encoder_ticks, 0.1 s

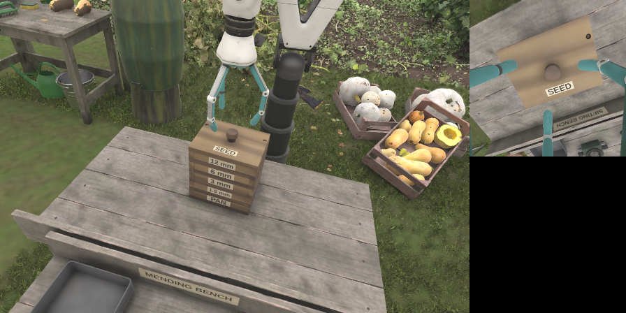R joints 106 58 -105 133 94 -83 48, 447 -206 1062, 1 0 -100, 91 42 1, 101, tips 0 -57 200, 49 28 200, -49 28 200. Torso joints 449. Camera 1041 -203 1460, -75 3 -66, -5 99 10
3257,2707,851,3558,3122,1101,2597,101,0,-57,200,49,28,200,-49,28,200,449

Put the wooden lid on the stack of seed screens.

3302,2774,870,3570,3172,1054,2544,130,0,-74,200,64,37,200,-64,37,200,450
